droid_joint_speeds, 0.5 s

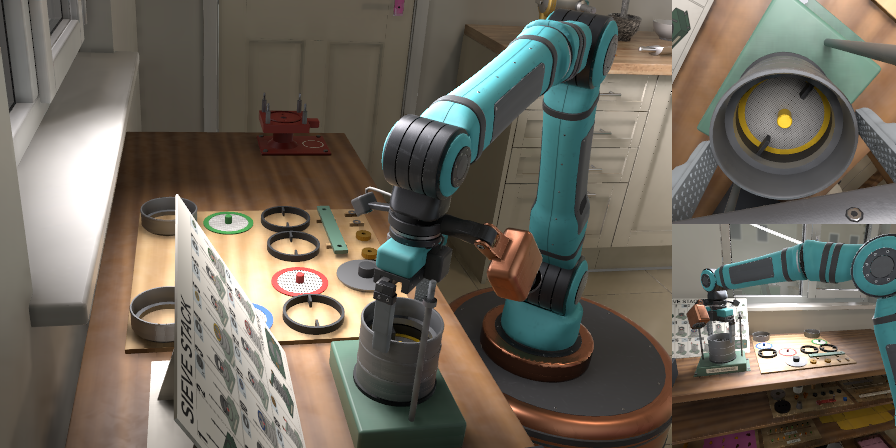R joints -34 17 82 0 81 -93, 697 435 142, 0 -1 -100, -79 -61 0, 110. Camera 1098 1099 647, -37 -82 -44, -93 37 7

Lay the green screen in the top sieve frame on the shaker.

[0.03, -0.01, -0.37, 0.00, 0.38, -0.04, 0.00]
